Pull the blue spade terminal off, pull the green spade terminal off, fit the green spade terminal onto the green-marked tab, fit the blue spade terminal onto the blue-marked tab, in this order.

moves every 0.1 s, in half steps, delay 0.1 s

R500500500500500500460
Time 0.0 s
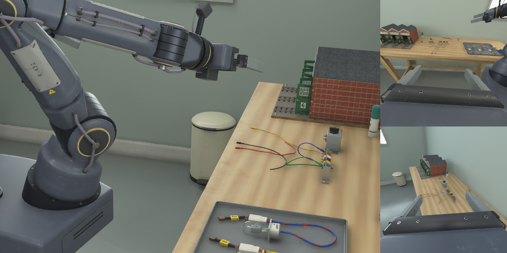C521 R526583561564535569576484437110e421539491 L419598644591534477474504403110e335532602

R507502503499504502460
R520506511497508503460
R537512524495514506500
R555522540492522509500 L500498497
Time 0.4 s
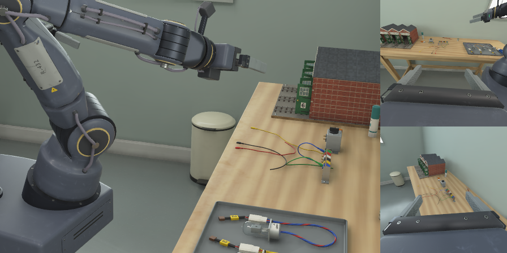C521 R529584563565537566574485435105e422537493 L419598644591534477474503403110e335532602

R569530551493528512460
R575534560497530513460
R574538565503530515460
R568540565506528515463
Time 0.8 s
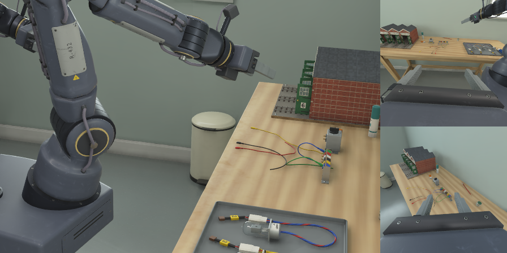C521 R543591574573545552562488423047e440529502 L419598644591534477474503403110e335532602

R568544568507530516500
R563546569510530516500
R559550570509530518500
R556554568509532518500
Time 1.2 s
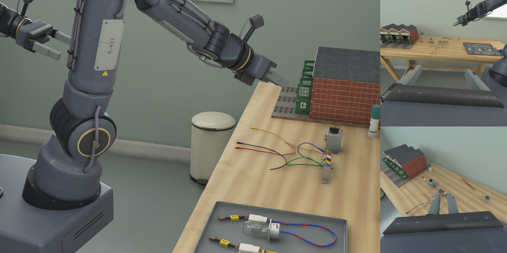C521 R557600588576552539545500411017e464528514 L419598644591534477474503403110e335532602

R551558564506532518500
R547564563503532518500e599540577
R541568561501532518500
R537568556499532520500
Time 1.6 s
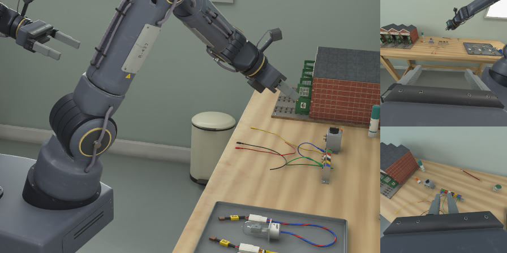C521 R567613602576561523524507403017e485534530 L419598644591534477474504403110e335532602

R531564551496530520500
R526562544495530519500
R524562537494530521500
R523558532495530522500
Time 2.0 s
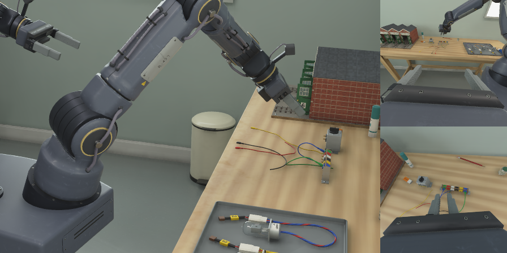C521 R574627612569572505501506400017e500545546 L419598644591534477474503403110e335531602

R521552522497526523500
R517542514496522520500
R515532504497518516500
R510524500500514513500
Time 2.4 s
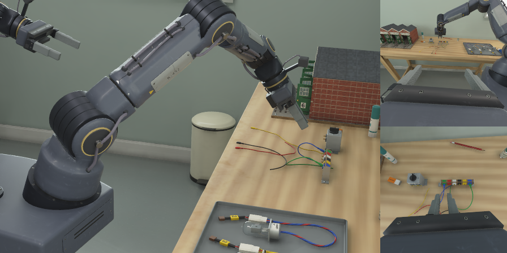C521 R578637616557582491482501402017e508557558 L419598644591534477474503403110e335531602

R507514498500510510500
R503506497501506506500
R501502496500502503500
R500500497
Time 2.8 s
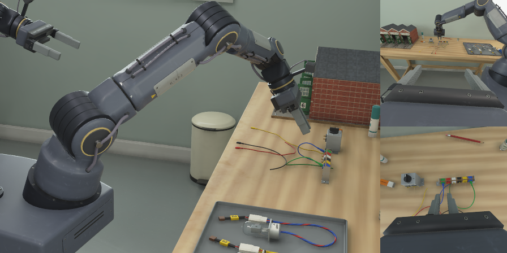C521 R579641616551585487476500403017e511563561 L419598644591534477474503403110e335531602

hold
hold
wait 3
R497496497
hold
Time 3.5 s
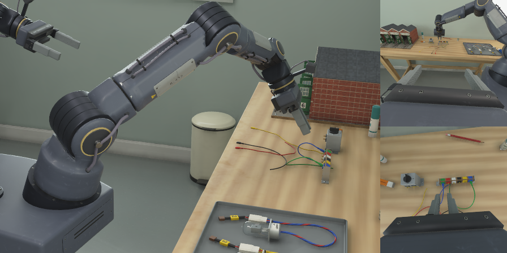C521 R580641616550585487476500403017e511563561 L419598644591534477474503403110e335531602

hold
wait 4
R508512496
R518528497
R525540494
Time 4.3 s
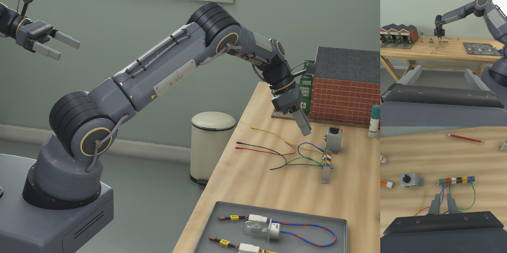C521 R581642616550585487476500403017e511563561 L419598644591534477474503403110e335531602

R525540494
R522536492
R516528493
R509516495
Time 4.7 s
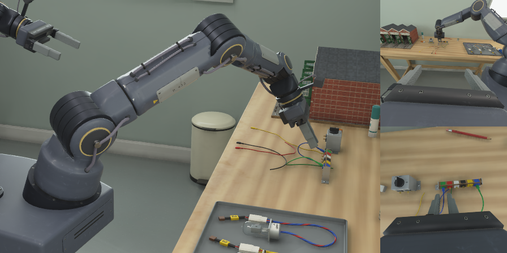C521 R586650615550585487476500403017e514570563 L419598644591534477474503403110e335531602

R505510497
hold
hold
R498498499
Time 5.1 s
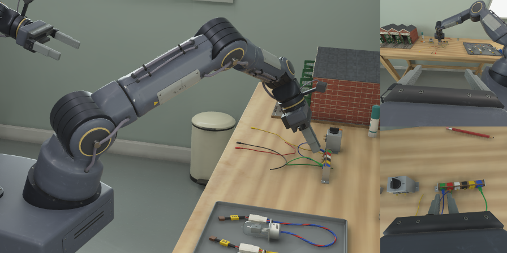C521 R587653615550585487476500403017e515572563 L419598644591534477474503403110e335531602

R498498499500502500483
hold
hold
hold
hold
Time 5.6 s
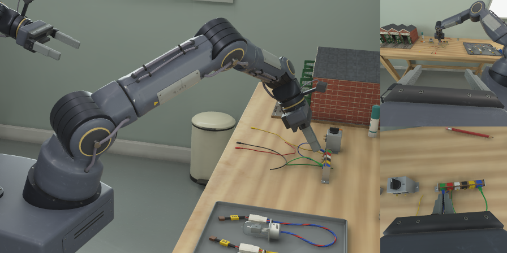C521 R587653615550585487475500403003e515572563 L419598644591534477474503403110e335531602

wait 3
R493496502
R489492504
R485490506502500501500
R479488506
R474484507
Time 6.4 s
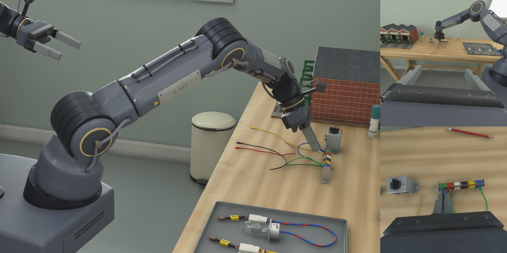C521 R587653615550585487475500403003e515571563 L419598644591534477474503403110e335531602

R469482506
R473484504500500500500
R488494498 L500500500
R496498499
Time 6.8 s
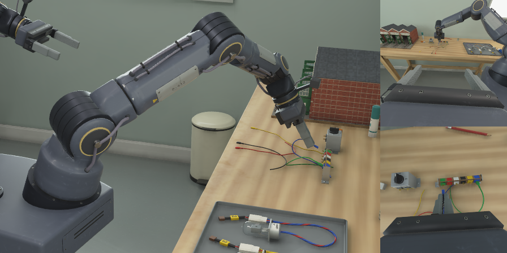C521 R583650616550585488475500403003e514569563 L418598644591534477474504403110e335531601

hold
L497498497
hold
hold
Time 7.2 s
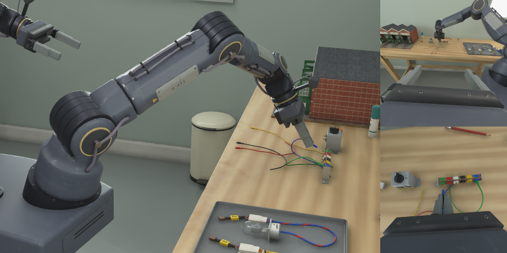C521 R582650616550585487475500403003e513568563 L419598644591534477474503403110e335531602

R495500506500496503500
R490502515501492508500
R490504528502488514500
R490508538502484517500
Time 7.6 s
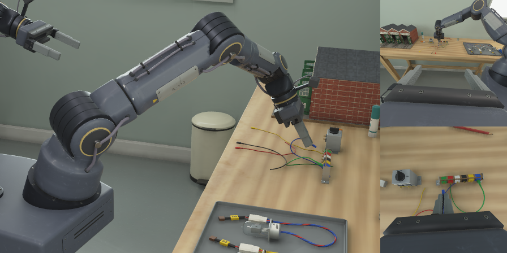C521 R582651617549587489478500403003e514569563 L419598644591534477474503403110e335531602

R493516543502480520500
R495522545504478521500
R497526536504480521500
R497526526503484515500
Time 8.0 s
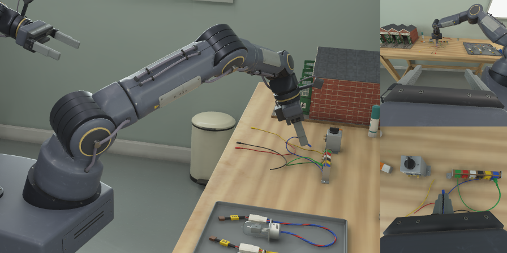C521 R580654626537593495491499400003e516577566 L419598644591534477474503403110e335531602

R497522513501488511500
R498516506501492508500
R499508502
R497504500500498503500
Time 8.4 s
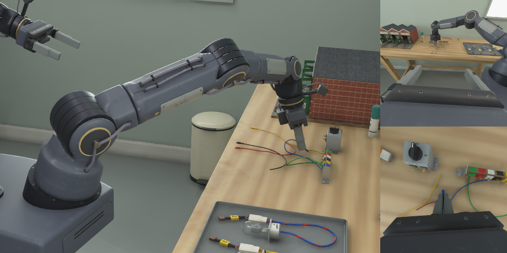C521 R580659630528596499500499400003e518584569 L419598644591534477474503403110e335531602

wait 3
R498498499500500500540
R498498499500500500540
R498498499500498500540
R498498499501498498540
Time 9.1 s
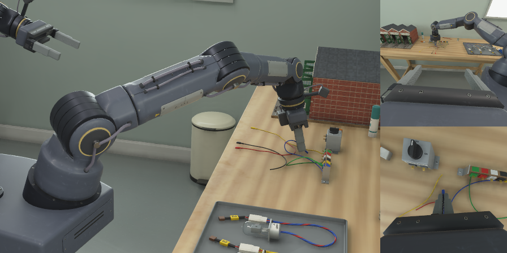C521 R580660630527596500501499400003e518585569 L419598644591534477474503403110e335531602

R498498499501500498540
R497498497500500500538
hold
hold
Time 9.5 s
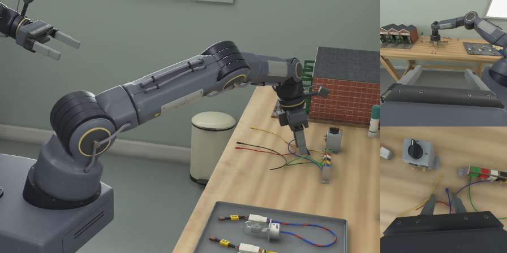C521 R580660630527596500502499400043e518585569 L419598644591534477474503403110e335531602

hold
hold
hold
hold
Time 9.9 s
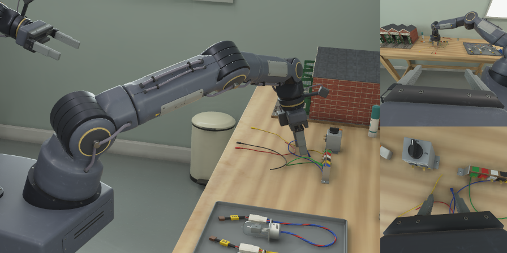C521 R580660630527596500502499400050e518585569 L419598644591534477474503403110e335531602

R498484499500502497500
R498466499501506496500
R500442497501508493500
R501426493499510489500
R497418482497512487500
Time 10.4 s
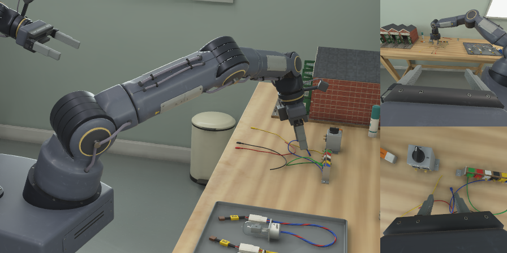C521 R580654630530595499498500400050e517581568 L419598644591534477474503403110e335531602

R490418464498512486467
R483436438498512486500
R479460414498514486500
R478486403498514486500
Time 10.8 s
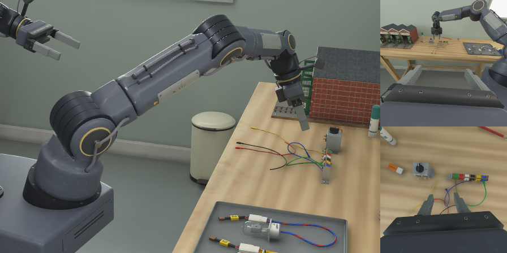C521 R579639623539592495490499400050e514568562 L419598644591534477474503403110e335531602

R479502401497514487500
R482512411499512489500
R486514425498510490500
R492514440499508492500
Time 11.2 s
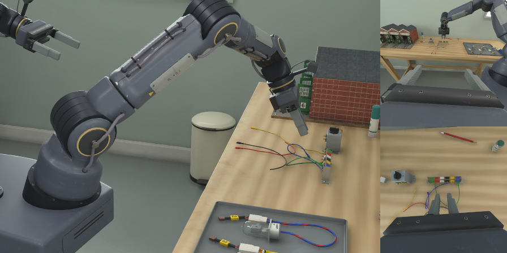C521 R575638604547588490481500402017e509555549 L419598644591534477474503403110e335531602

R495510455499506494500
R497506472500504497500
R498504483
R498502490498502499500
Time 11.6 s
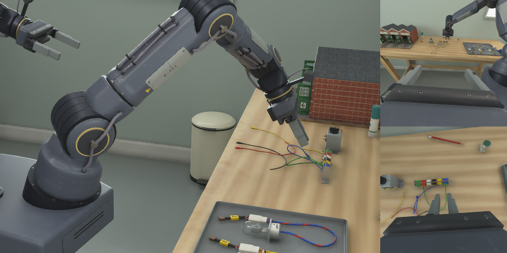C521 R574641594550586488476500403017e507551545 L419598644591534477474503403110e335531602

hold
R498498499
hold
R498498499
